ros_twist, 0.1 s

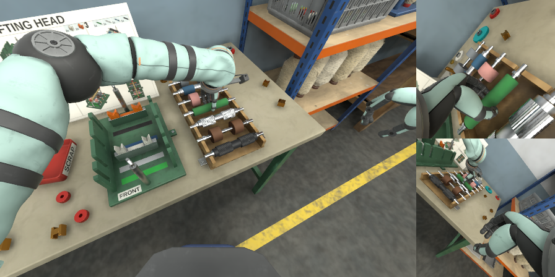R 414 -349 187, 0 0 -100, 91 42 0, 23, tips 13 22 105, 18 57 106, 3 57 105. L 623 -8 39, -16 -7 -98, -89 -42 17, 27, tips 13 -19 104, 18 -58 106, 3 -59 105. Base. Head 0 42. Camera 198 -2 460, 56 0 -83, 0 -100 0

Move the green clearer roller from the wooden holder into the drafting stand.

right_twist: {linear: {x: 0.000, y: 0.000, z: 0.000}, angular: {x: 0.00, y: 0.00, z: 0.00}}
right_gripper: {position: 0.023}
right_thumb: {thumb_x: 0.000, thumb_y: 0.000, thumb_z: 0.000}
right_index: {index_x: 0.000, index_y: 0.000, index_z: 0.000}
right_middle: {middle_x: 0.000, middle_y: 0.000, middle_z: 0.000}
left_twist: {linear: {x: 0.000, y: 0.000, z: 0.000}, angular: {x: 0.00, y: 0.00, z: 0.00}}
left_gripper: {position: 0.010}
left_thumb: {thumb_x: 0.000, thumb_y: 0.000, thumb_z: 0.000}
left_index: {index_x: 0.000, index_y: 0.000, index_z: 0.000}
left_middle: {middle_x: 0.000, middle_y: -0.015, middle_z: -0.004}
cmd_vel: {linear: {x: 0.000, y: 0.000}, angular: {z: 0.00}}
head: {pan: 0.00, tilt: 0.00}
